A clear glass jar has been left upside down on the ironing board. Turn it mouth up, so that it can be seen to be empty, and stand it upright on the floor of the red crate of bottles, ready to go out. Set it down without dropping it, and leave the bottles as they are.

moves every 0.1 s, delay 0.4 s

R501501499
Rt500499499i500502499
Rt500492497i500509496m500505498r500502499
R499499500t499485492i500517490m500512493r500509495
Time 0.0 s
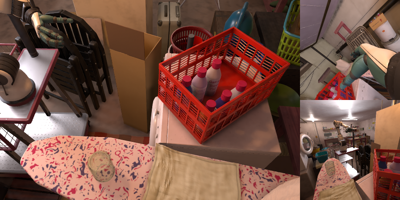C553 R424627426598516491491497400096t515488623i521606624m504606625r487607622e291588434

Rt500480487i500521486m500520486r500516490
Rt500483487i500517487m500515488r500517488
Ri500511490m500510492
Rt500494494i500505494m500507495r500508493
Rt500498497r500506495
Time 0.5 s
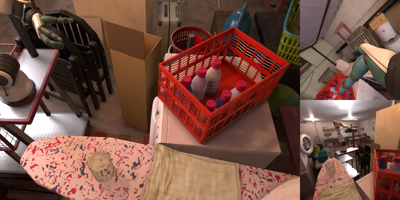C553 R424627426598516491491496400096t515474616i521619618m504617619r487615617e291588434

hold
R504500495500501500500m500501499
R512504486500504500500
R520509477500506499500
R524512470500508498500
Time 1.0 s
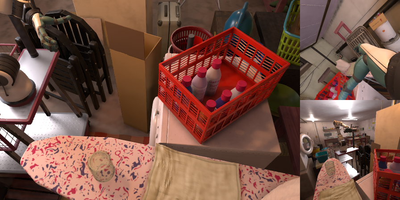C553 R424627426598516491491496400096t515464606i521629607m504630609r487630605e291588434

R526517464500509498500
R525521460500511499500
R522524458500511499500
R518526458500512498500
R514529458500512498500
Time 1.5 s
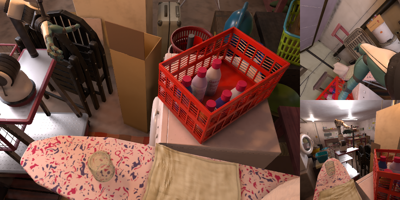C553 R435633413597515480480497402096t515464606i521629607m504631608r487631605e309582437

R511532457499512498500
R507533458499512498500
R503534459500512498500
R499534461500513498500
R495536461500513499500
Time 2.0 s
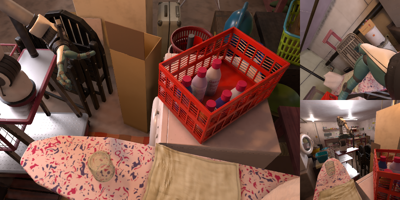C553 R444648390591512460460497408096t515464606i521629607m504631608r487631605e340579435

R492537463500513499500
R490537465500513498500
R490535467500512498500
R492532470500511499500
R496529472500510499500
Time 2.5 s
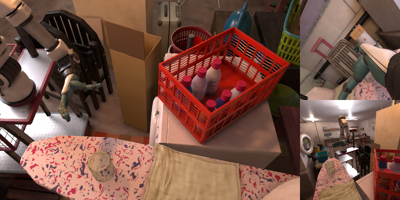C553 R443667368580510441441498419096t515464606i521629607m504631608r487631605e368586428

R500526476500509499500
R502522479500507499500
R504518483500505499500
R503510490500503500500
R501503496500502500500
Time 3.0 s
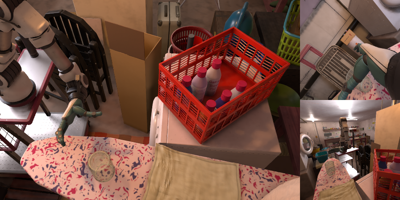C553 R440684352568508427426500432096t515464606i521629607m504631608r487631605e389597420

R499499500
hold
hold
hold
hold
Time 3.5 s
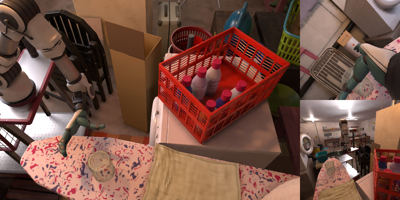C553 R441690346563507423423500436096t515464606i521629607m504631608r487631605e396602417

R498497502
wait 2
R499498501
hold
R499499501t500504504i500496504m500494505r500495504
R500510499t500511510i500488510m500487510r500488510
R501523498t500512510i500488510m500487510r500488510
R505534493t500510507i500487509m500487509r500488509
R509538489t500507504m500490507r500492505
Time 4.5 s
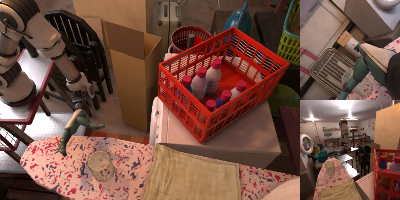C553 R441689347563507423423500436096t515464606i521629607m504631608r487630605e395602417

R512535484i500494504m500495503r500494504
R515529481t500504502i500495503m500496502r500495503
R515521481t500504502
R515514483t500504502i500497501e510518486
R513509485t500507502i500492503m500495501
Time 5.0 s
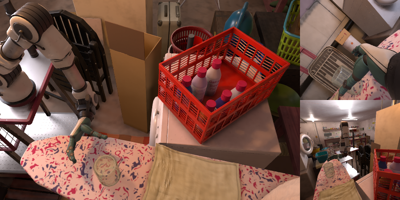C553 R444704343563507423423500436096t515478618i521613620m504612622r487614618e409615412

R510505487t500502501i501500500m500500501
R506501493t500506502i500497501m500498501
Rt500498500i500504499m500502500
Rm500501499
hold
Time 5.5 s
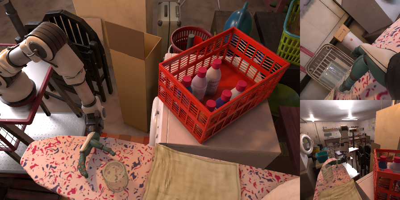C553 R452714333563507423423500437096t515486621i521606624m504608624r487610620e414624405

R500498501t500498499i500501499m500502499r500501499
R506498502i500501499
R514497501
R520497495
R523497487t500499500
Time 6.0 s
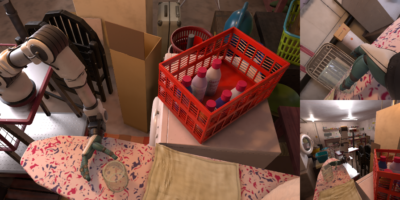C553 R453714332563507423423500436096t515485621i521609623m504609623r487610620e415625405

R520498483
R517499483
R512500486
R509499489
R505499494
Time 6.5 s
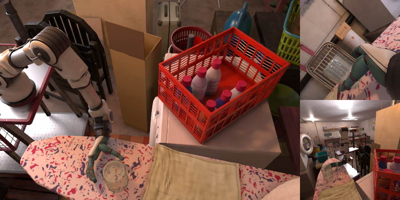C553 R462714328563507423423500437096t515483621i521610622m504611623r487611619e416628404

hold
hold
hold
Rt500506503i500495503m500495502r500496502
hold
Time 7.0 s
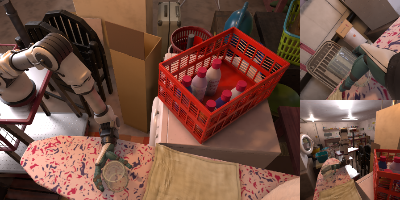C553 R468715322563507423423500437096t515483621i521610622m504611623r487611619e418631402

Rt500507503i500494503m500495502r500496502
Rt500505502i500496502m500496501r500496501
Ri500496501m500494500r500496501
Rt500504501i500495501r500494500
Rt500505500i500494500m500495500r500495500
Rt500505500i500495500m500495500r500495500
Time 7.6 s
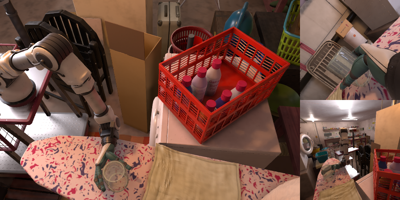C553 R468715322563507423423500436096t515490624i521605624m504606625r487607621e417631402

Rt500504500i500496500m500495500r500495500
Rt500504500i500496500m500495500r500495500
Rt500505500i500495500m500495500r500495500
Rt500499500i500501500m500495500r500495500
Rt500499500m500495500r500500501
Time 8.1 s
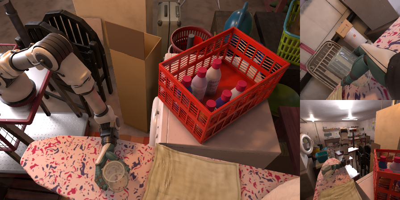C553 R468715322563507423423500436085t515496624i521596625m504597625r488599622e417631402

Rt500514501i500493500m500498500r500498500
Rt501531500i500483501m500495500r500497500
Rt502543497i499477500m500491500r500496500
R499494501500500501500t502540497i499480500m500489499r500494500
R499486501500500503500t502539496i499478499m500487499r500493501
R499480501499500506500
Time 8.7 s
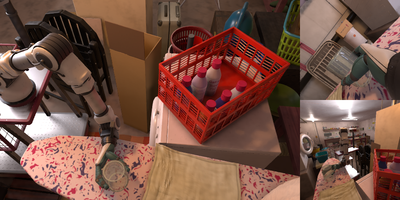C553 R468715322563507423423500436078t515499624i521592625m504593625r488595622e417631402

R499480501499500510500
R500483502499500514500i500479500
R500485503499500517500
R500487503499500519500
R499489503499500519500
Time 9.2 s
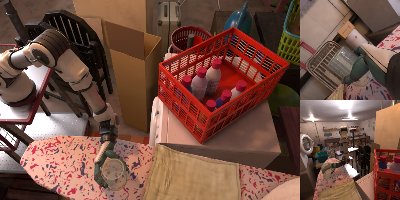C553 R467709322562513423423493436076t515500624i520591625m504592625r487594622e415626404

R500490504499500519500
R500491505499500519500
R500493505499500519500
R499494505499500519500
R500495505499500519500
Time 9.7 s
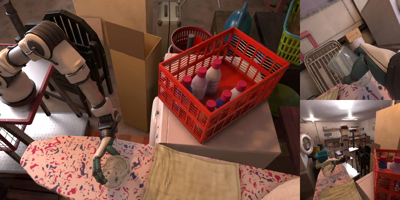C553 R468704323555532423430467437076t515500624i520591625m504592625r487594622e413621408

R500496505499500519500
R500497505499500520500t500539496m501489499r501495500
R499497506499500519500
R500496506499500519500e499498503
R500496506499500519500
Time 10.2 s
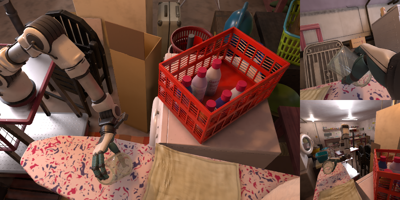C553 R467703325541548422446444437076t515500624i520591625m504592625r487594622e412619411

R499497506499500519500
R499497507499500519500
R500497507499499519500
R501497507499499519500
R500497507499500519500
